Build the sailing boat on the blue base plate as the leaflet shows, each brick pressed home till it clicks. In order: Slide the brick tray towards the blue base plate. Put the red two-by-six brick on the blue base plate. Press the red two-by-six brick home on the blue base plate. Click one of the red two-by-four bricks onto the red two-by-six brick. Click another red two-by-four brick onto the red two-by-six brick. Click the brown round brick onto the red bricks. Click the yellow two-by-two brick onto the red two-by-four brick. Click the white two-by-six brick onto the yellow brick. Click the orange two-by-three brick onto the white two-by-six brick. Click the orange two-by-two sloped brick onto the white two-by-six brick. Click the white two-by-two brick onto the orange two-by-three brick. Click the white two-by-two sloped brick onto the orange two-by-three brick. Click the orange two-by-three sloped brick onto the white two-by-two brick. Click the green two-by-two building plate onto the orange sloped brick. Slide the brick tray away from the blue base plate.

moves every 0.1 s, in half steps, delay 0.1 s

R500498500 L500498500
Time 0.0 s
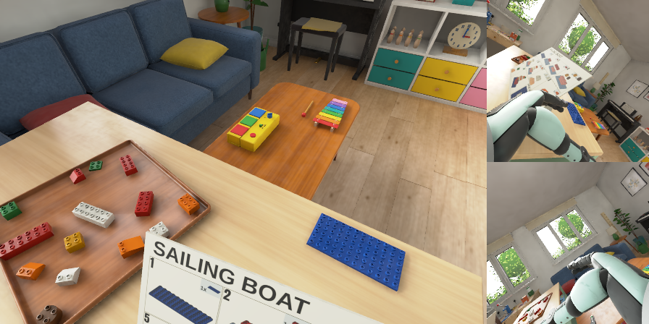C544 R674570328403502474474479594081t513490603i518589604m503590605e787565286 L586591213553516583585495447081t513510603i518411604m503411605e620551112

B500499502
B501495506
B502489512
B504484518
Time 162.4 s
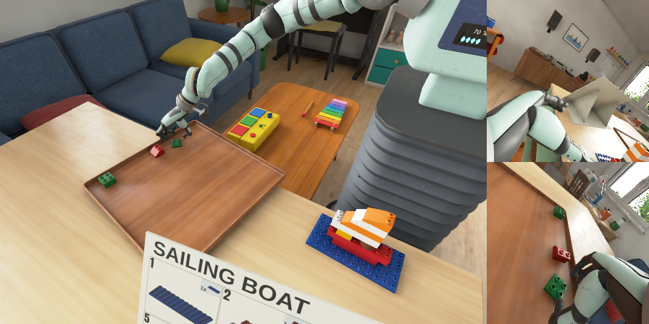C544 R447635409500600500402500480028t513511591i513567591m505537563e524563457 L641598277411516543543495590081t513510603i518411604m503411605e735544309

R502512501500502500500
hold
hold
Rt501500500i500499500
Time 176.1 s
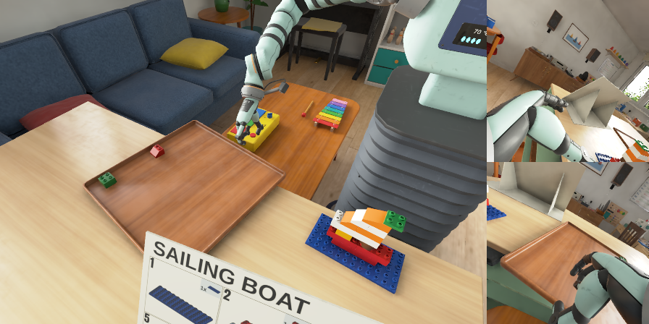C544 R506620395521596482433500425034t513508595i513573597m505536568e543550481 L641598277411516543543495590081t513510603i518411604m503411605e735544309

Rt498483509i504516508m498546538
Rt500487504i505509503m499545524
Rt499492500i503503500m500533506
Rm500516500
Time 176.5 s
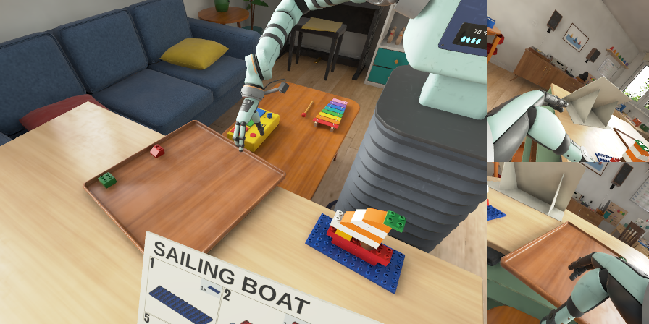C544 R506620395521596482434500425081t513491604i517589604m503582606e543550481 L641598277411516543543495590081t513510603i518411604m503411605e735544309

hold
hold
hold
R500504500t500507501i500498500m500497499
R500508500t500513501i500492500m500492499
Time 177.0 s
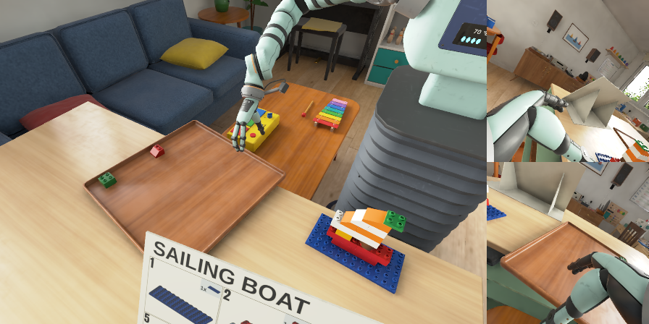C544 R506620395521596482434500425081t513490603i517587605m503589606e543550481 L641598277411516543543495590081t513510603i518411604m503411605e735544309

R500510500t500515501i500489500m500489500
R500512500t500513500m500487500
R500510500t500512500i501491499m500487500
R501510498t500514500i501489500m500488500
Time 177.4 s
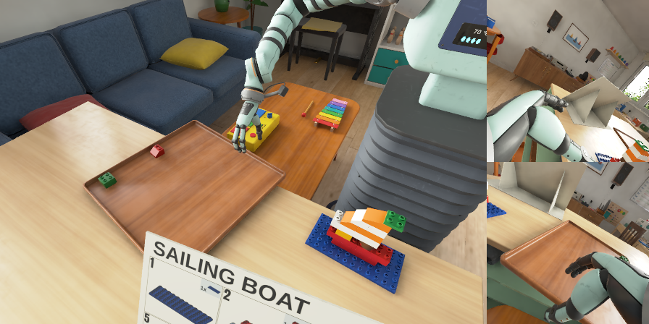C544 R506624395521596481433500425054t513508605i517574605m503574605e544552480 L641598277411516543543495590081t513510603i518411604m503411605e735544309

R500510500t500507500i500488500m500488500
R500510500t500505500i500488500m500488500
R500510500t500503500i500495500m500495500
R500510500i500496500m500496500
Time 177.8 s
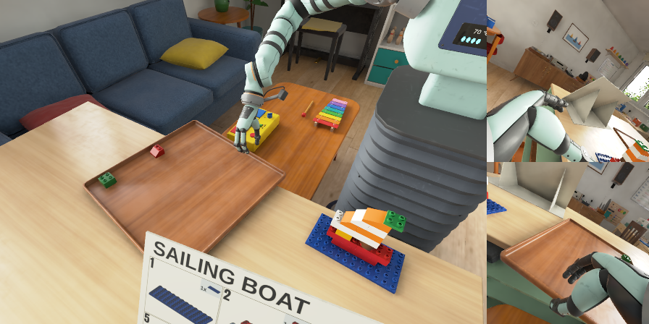C544 R506626395521596482434500425032t513516605i518560605m503561605e544554479 L641598277411516543543495590081t513510603i518411604m503411605e735544309

R500510500t500503500
R500510500t500503500i500497500
R500510500t501511497i500492498m500496499
R501510503t500503500i500498500m500499500
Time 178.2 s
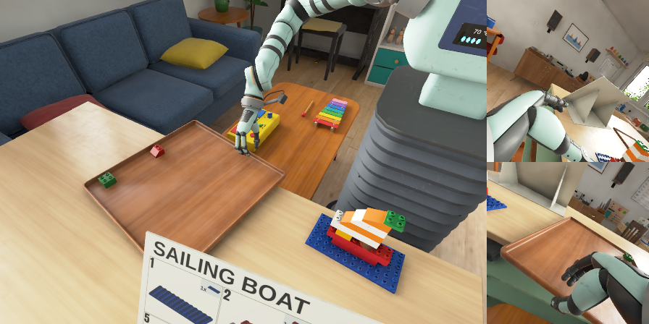C544 R506629395521596481434500425024t513521604i518557605m503558605e544556478 L641598277411516543543495590081t513510603i518411604m503411605e735544309

R501512503t500499500i500502500
R500510500
R500504500m500501500
hold
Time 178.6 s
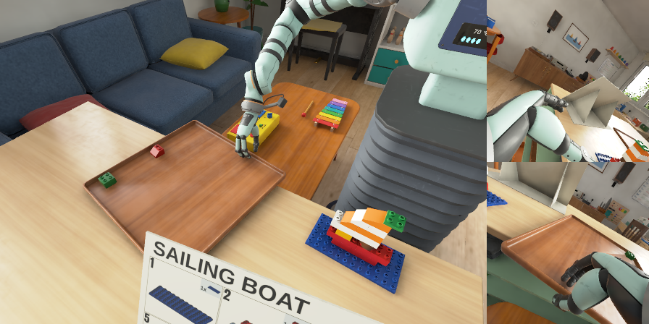C544 R506632395521596481434500425025t513521604i518558605m503558605e544557478 L641598277411516543543495590081t513510603i518411604m503411605e735544309

Rt500502500i500498500m500498500
Rt500504500i500496500m500496500
Rt500504500
Rt500504500i500496500m500496500
Rt500503500i500496500m500496500
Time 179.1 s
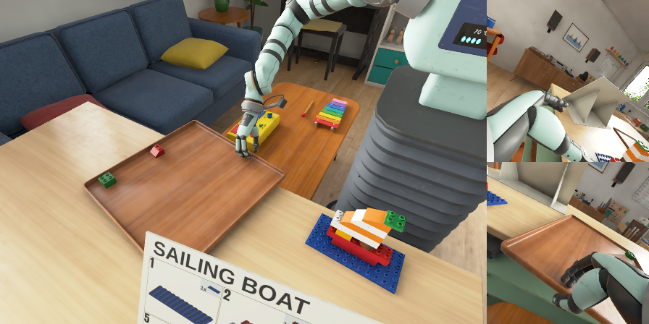C544 R506632395521596481434500425017t513524604i518554605m503554605e544557478 L641598277411516543543495590081t513510603i518411604m503411605e735544309

Rt500503500i500496500
Rt500503500i500496500m500496500
Rt500503500i500496500
Rt500503500i500496500m500496501
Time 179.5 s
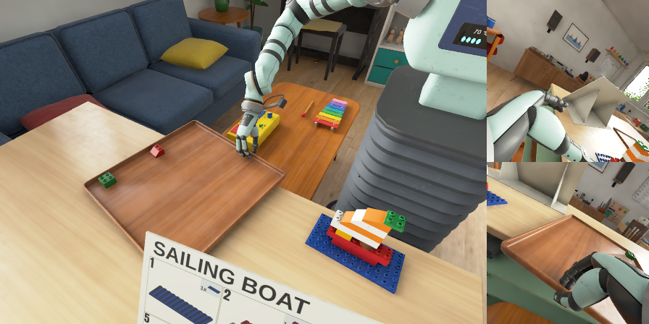C544 R506632395521596482434500425009t513528604i518550605m503550604e544557478 L641598277411516543543495590081t513510603i518411604m503411605e735544309

Rt500504500i500496500m500496501
Ri500496500m500496500
Rt499504500i500495500m500495500
Rt500505498i500497498m500498499
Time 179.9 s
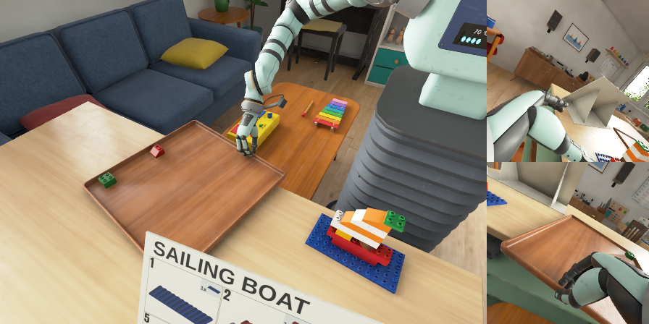C544 R506631395520596481434500425004t513530605i518546606m503546605e544557478 L641598277411516543543495590081t513510603i518411604m503411605e735544309

Rt501516493i499490495m500495497
Rt503525487i498484491m501492495
Rt503526486i498483491m501491495
R498498499t503523489i498484492m500492496
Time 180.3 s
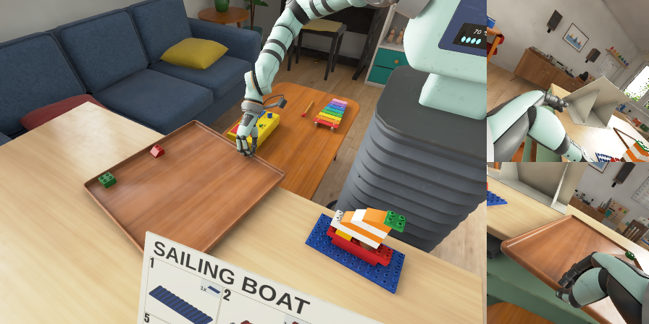C544 R506632395521596482433500425000t513533603i519545605m504546604e544557478 L641598277411516543543495590081t513510603i518411604m503411605e735544309

R490498493t502517493i497488495m500494498
R475498487t502519492
R461498480t502518492
R451498473t503521491i500487494m500494497e462508472
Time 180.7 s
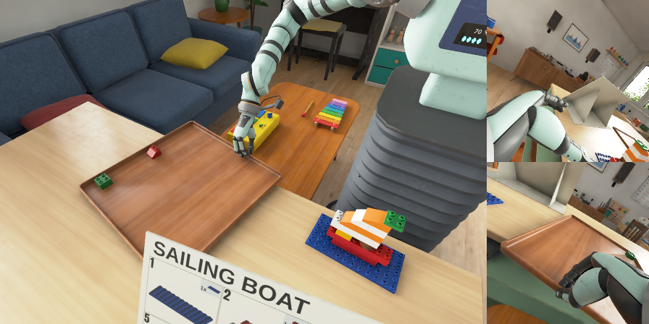C544 R502632392521596481434500425001t513532604i516545605m504545605e539557475 L641598277411516543543496590081t513510603i518411604m503411605e735544309

R447498472t503524489i500485493m500493496e461508469
R447498472t504526487i500483492m500492496e460506467
R449498472e462504467
R449498472t502520491i498488494m500495497e464506464
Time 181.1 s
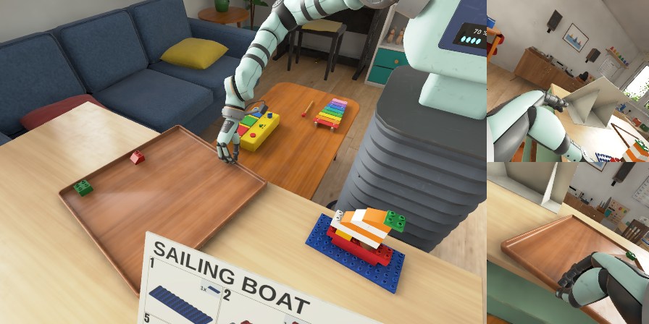C544 R490632386521596481434500425000t513532604i518544605m504545605e530558468 L641598277411516543543495590081t513510603i518411604m503411605e735544309

R449498472t502519492i499489495m500495498e466508463
R449498472t502520491i499488494m500495497e469510462
R449498472t503523489i499487493m500494497e472512461
R447498472t502519492i498489495m500495498e474514460
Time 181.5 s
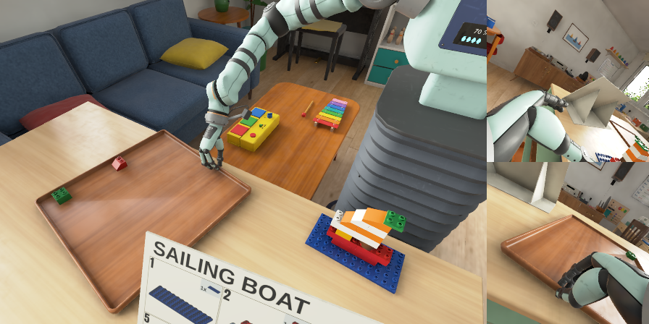C544 R479632379521596482434500425001t513532604i518544605m504545604e524560459 L641598277411516543543495590081t513510603i518411604m503411605e735544309

R447498472
R449498472t502522490i499487494m500494497
R451498473t503524489i499485493m500493497
R451498473t503527487i499484492m500492496
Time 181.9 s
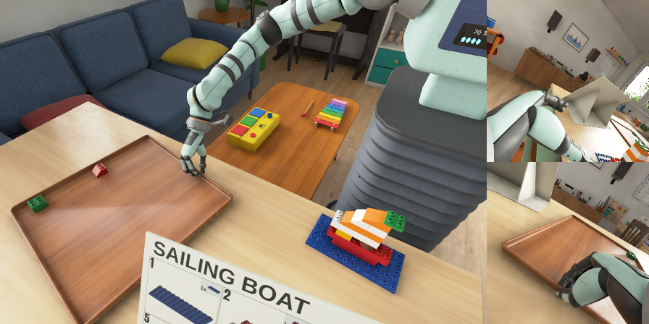C544 R467632373521596482434500425000t513532604i520544605m504545605e518564449 L641598277411516543543495590081t513510603i518411604m503411605e735544309

R454498475t503524488i497486493m500493496
R459498479t502520491i498489495m500495498
R468498483t503523489i500486493m500494497
R478498490t503519492i501488495m500495498
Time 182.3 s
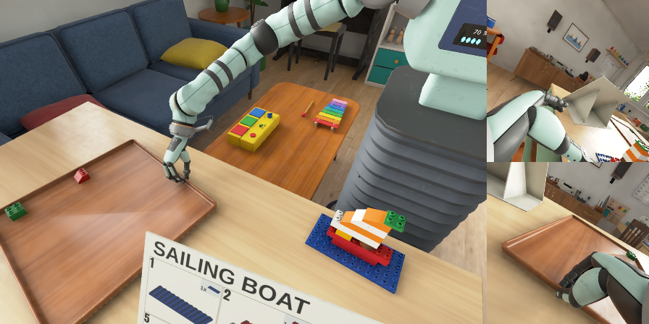C544 R458632367521596482434500425000t514531604i521544605m503545604e515566440 L641598277411516543543495590081t513510603i518411604m503411605e735544309

R489498495t500507498i497495498m500498499
Rt498500500i494501500m500501500
Rt499499500i497502500m500502500
R501498503t499499499i499502500m500502500
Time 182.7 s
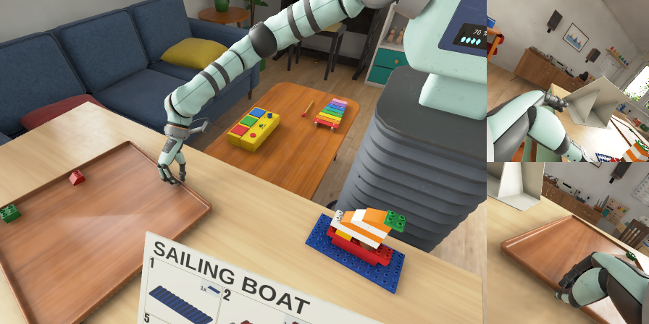C544 R457632367521596482434500425004t513529605i516546605m503546605e514566438 L641598277411516543543495590081t513510603i518411604m503411605e735544309

Rt499499499i499503500m500503500
Rt499495499i499506500m500507500
Rt500488500i500512500m500512500
Rt500488500i502513500m500518500
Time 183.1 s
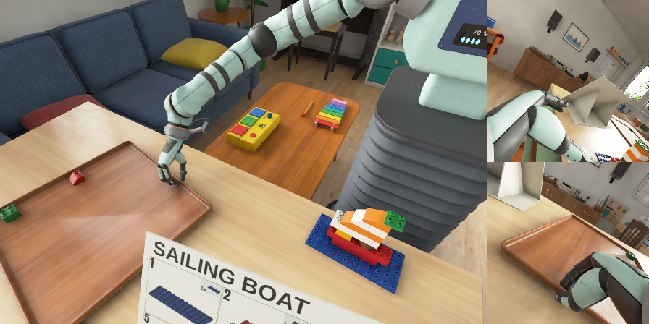C544 R457632367521596482434500425020t513522604i515555605m503555604e514566438 L641598277411516543543495590081t513510603i518411604m503411605e735544309

Rt500492501i502510501m500515501
Rm500508501
Ri501502500m500503501
Ri501501500
Rm500501501
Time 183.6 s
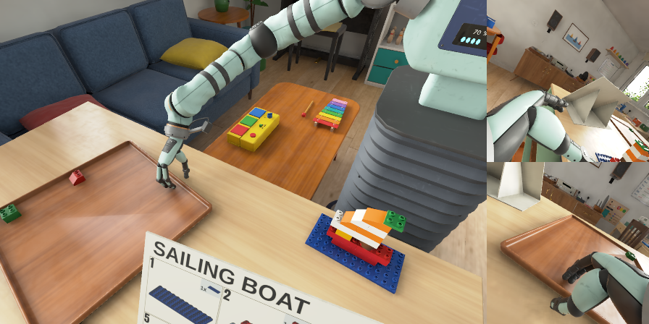C544 R457631367520596481433500425035t512516605i518562606m503564605e514566438 L641598277411516543543495590081t513510603i518411604m503411605e735544309

Rm500500501
hold
Rm500500501
R502496501t500497500i500503500m500503501
R502480501t500491500i500508500m500509501
R505458504t500486500i500514500m500516500
R516438509498500505500t500485500i500515500m500515499
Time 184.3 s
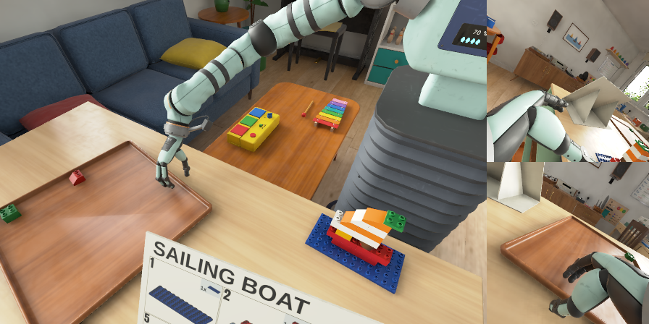C544 R458626367520596481433499425056t512506605i518573606m503576606e514563441 L641598277411516543543495590081t513510603i518411604m503411605e735544309

R532428517495500511500m500508499
R557434526493498516500
R577444533492498518500
R580454532490500517500e551478578
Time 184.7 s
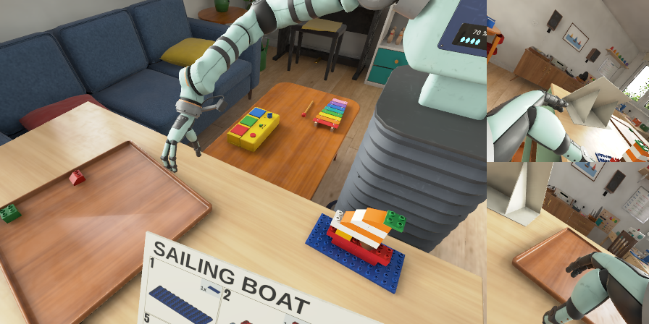C544 R468614372509597478434489425069t512499605i518580606m503581605e518552458 L641598277411516543543495590081t513510603i518411604m503411605e735544309

R574464527491498516500e561506565
R562470524492498514500e558512552
R548476520493500510500
R527486512498500505500
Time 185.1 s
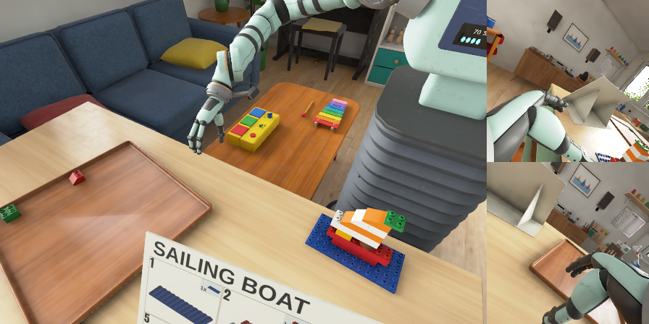C544 R481607377498596472437477426070t512498605i518580606m503581605e530554470 L641598277411516543543495590081t513510603i518411604m503411605e735544309

hold
hold
hold
hold
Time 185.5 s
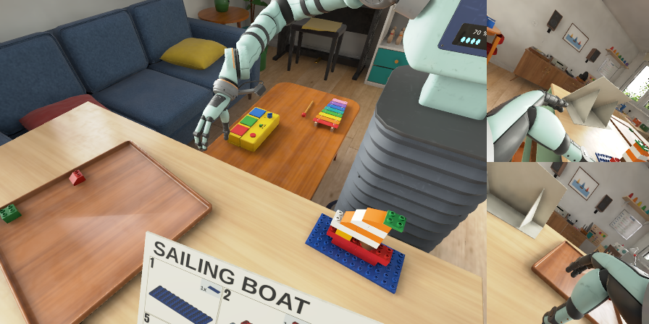C544 R482607378498596472437477426070t512498605i518580606m503581605e531554471 L641598277411516543543495590081t513510603i518411604m503411605e735544309

hold
R502496501
R503496499
hold
hold
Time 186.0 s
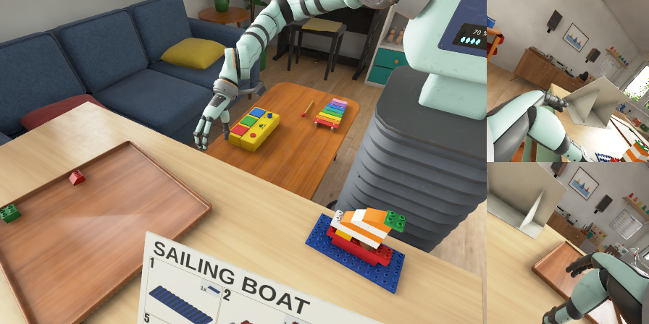C544 R483607378498596472437477426070t512498605i518580606m503581605e531554471 L641598277411516543543495590081t513510603i518411604m503411605e735544309

hold
hold
hold
hold
